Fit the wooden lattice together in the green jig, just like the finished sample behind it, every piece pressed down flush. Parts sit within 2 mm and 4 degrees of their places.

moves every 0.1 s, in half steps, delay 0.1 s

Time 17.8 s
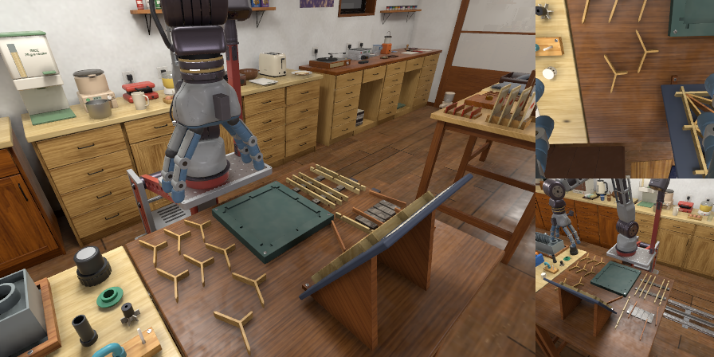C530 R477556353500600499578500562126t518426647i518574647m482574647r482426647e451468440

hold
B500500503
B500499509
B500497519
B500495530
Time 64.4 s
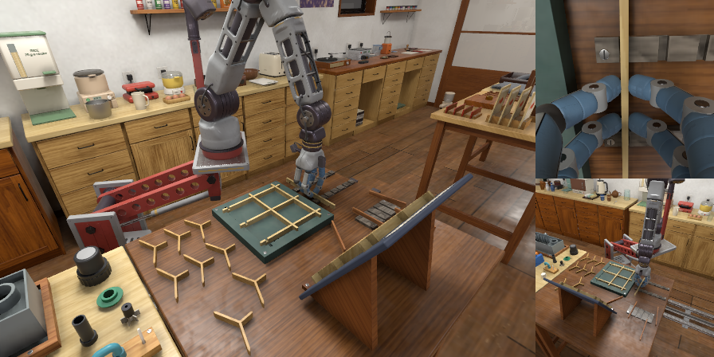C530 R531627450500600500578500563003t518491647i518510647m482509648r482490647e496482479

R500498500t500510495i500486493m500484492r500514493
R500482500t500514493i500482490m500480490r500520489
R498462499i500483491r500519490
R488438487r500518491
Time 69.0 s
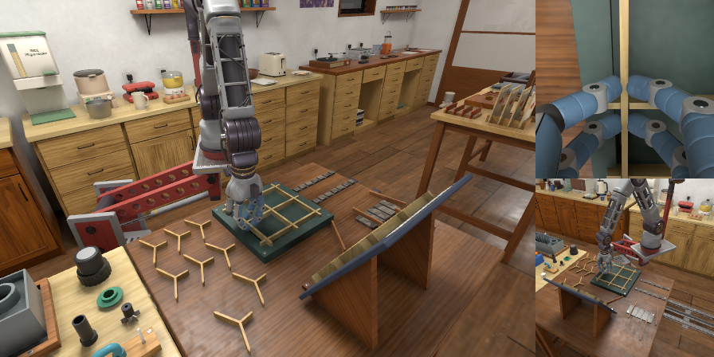C530 R482623406498600499577502564001t519492646i518508646m482508646r482491646e468484458

Rt500499500i500500501m500500501r500499500
Ri500500499m500500499
Rt500498500i500500499m500500499r500499500
R500500500i500500499m500500499r500499500
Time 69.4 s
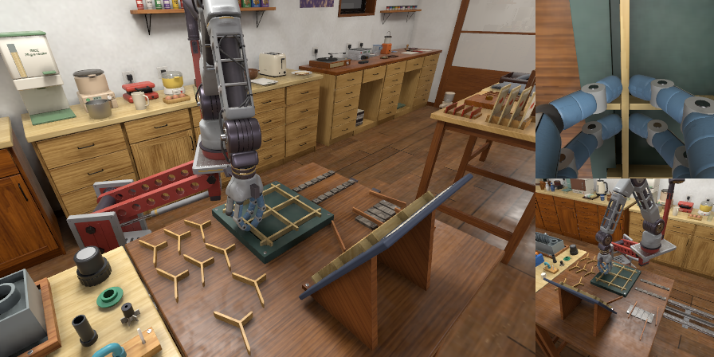C530 R483624406498600499577502564003t519492645i518511646m482510647r482490646e468484458

R500498500t500496501i500502500m500501500r500497500
R500492500t500492501i500506500m500507500r500492500
R499482498t500491501i500506501m500508500r500491501
R502472499t500495501m500506500r500495501
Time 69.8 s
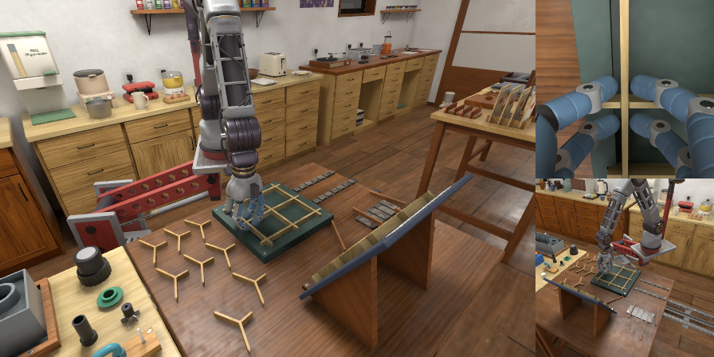C530 R482623406498600499577502564013t519486646i518514646m482513646r482486646e468484458

R516466498500504500500
R538466494500510500500
R570478489499520498500
R594492487499528498500
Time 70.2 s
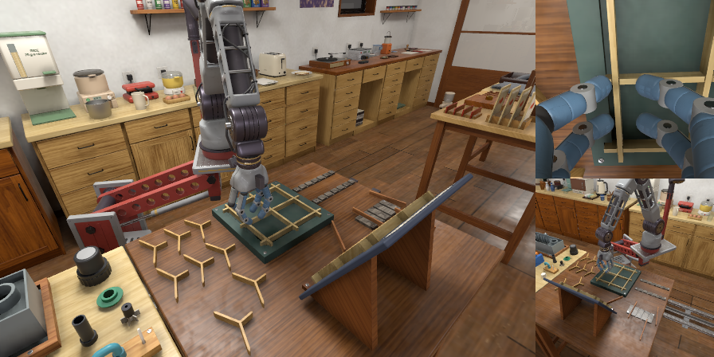C530 R488616405499600499580502560019t519482647i518517647m482518646r482482647e468481462

R608500485500530500500
R610500484500530500500
R610502484501530498500
R610502484501532498500
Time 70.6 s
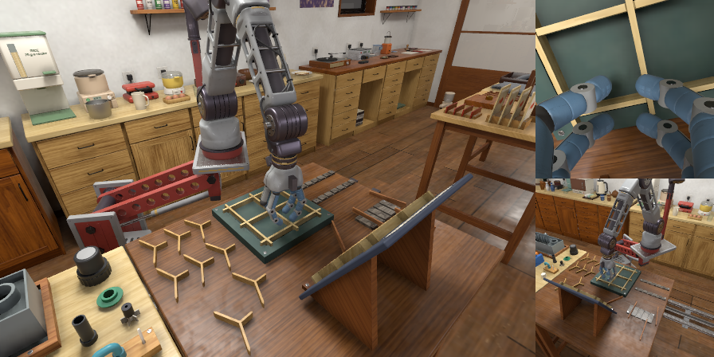C530 R510615402498600499591502541019t519482647i518517647m482518646r482482647e479485461

R609502482499532498500
R607504483499530498500
R598518486499528498500
R584534489499524498500
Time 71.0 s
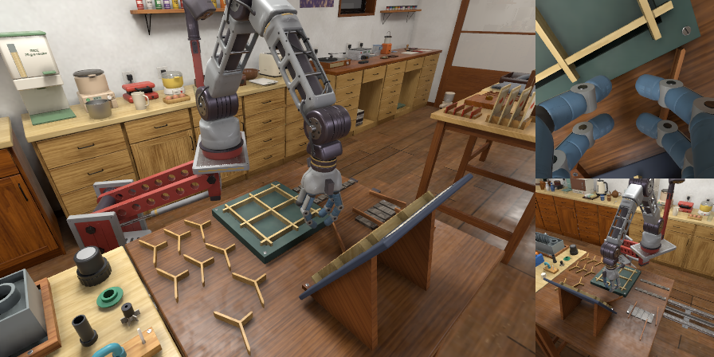C530 R533616398499600500598501520019t519482647i518517647m482518646r482482647e490492458

R558536492499516498500
R536530494499510498500
R516518498
hold
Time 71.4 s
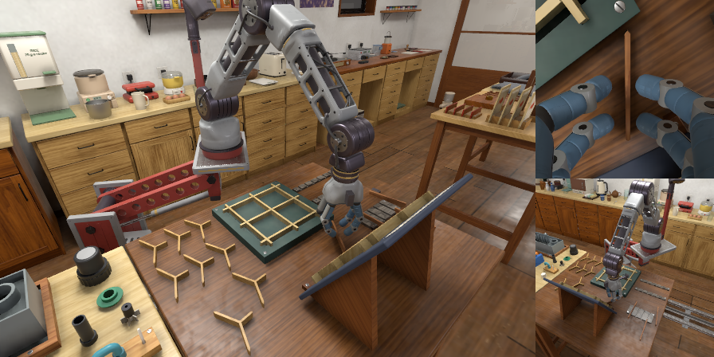C530 R544623397500600500600500509019t519482647i518517647m482518646r482482647e499500454

R500500500
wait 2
R500514500t500504500i500496500m500497500r500504500
R500528500t500506500i500495500m500496500r500505500
R500528500i500495500m500496500r500505500
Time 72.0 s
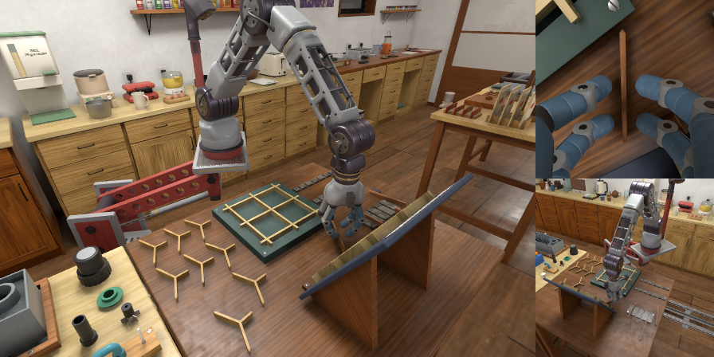C530 R544624397500600500600500509017t519483647i518516647m482517646r482483647e500501453

R500514500t500506500i500495500m500496500r500505500
Rt500506500i500495500m500496500r500505500
R500502500t500506500i500495500m500496500r500505500
Rt500501500i500499500m500496500r500505500
